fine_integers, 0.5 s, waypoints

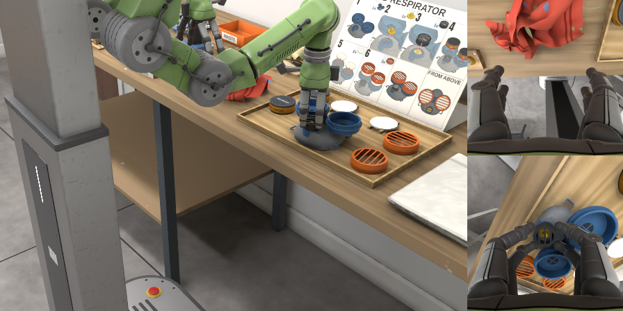R 416 -225 74, 0 0 -100, 75 66 0, 29, tips 19 -23 146, 18 22 147, -18 23 146, -18 -23 146. L 357 153 146, 0 0 -100, 0 -100 0, 126, tips 18 74 147, 18 -74 147, -18 -74 147, -18 74 147. Base. Camera -506 -1108 716, 53 68 -51, 79 -61 0
41570,-22463,7440,12972,28569,11,2917,1893,-2276,14642,1842,2242,14652,-1842,2272,14633,-1842,-2290,14641,35707,15327,14618,31406,-4,12,12610,1842,7400,14657,1842,-7407,14654,-1842,-7406,14654,-1842,7408,14653,0,0,0

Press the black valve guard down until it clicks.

41535,-22475,8609,12972,28568,16,3026,1893,-2302,14638,1842,2268,14647,-1842,2336,14630,-1842,-2320,14637,35706,15323,14625,31407,-4,2,12610,1842,7400,14657,1842,-7407,14654,-1842,-7406,14654,-1842,7408,14653,8,3,1
